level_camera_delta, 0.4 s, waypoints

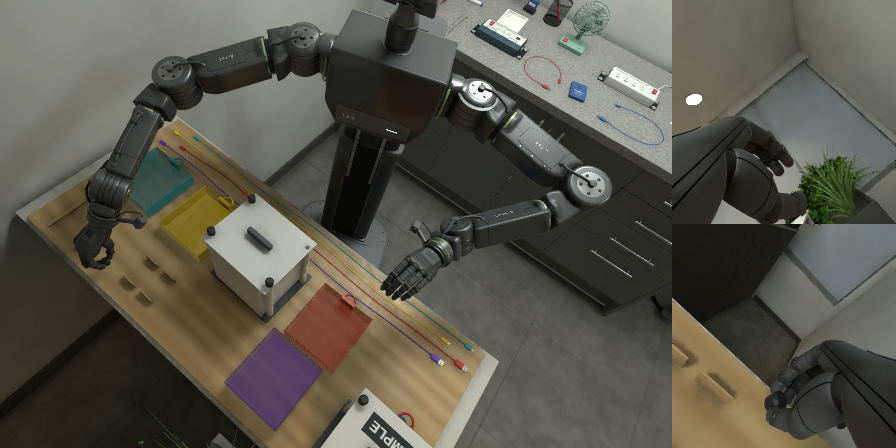R -423 936 413, -1 100 0, -58 0 -81, 11, tips 12 29 104, 20 52 105, 5 52 105, -8 35 48, -18 34 43. L 205 729 296, -64 50 -58, 38 86 34, 26, tips 13 -20 104, 17 -59 105, 3 -58 105, -10 -59 102, -23 -61 92. Base. Camera 1010, 12 85 51, 99 -14 0

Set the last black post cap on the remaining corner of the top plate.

R597419500500482499489t502512496i499493498m500496499r500500500l500501499 L500500500500500500501t500500500l500500500 B500500500
